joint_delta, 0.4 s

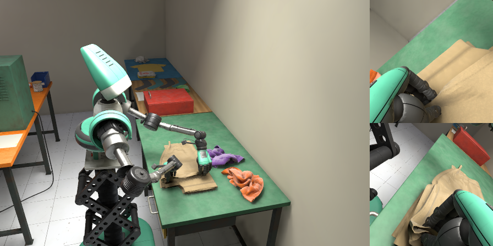R joints 41 70 -67 123 97 -45 -56, 309 -123 851, -1 12 -99, 0 99 12, 1, tips 15 31 123, 21 46 124, 2 47 125, -13 48 122, -28 50 110. L joints 59 -2 -57 55 67 -70 -49, 507 -121 851, -1 8 -100, 0 100 8, 0, tips 17 -38 124, 22 -54 126, 3 -53 126, -13 -48 122, -28 -50 109. Torso joints 296. Base. Camera 71 -1448 1841, 22 87 -43, 97 -24 1

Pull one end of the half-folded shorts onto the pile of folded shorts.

R493516504495523501470547t500484501i500532500m501530500r501524500l500529500 L524490455475534528506551t498528500i499475499m502474500r499473500l500472500 T501 B500500500
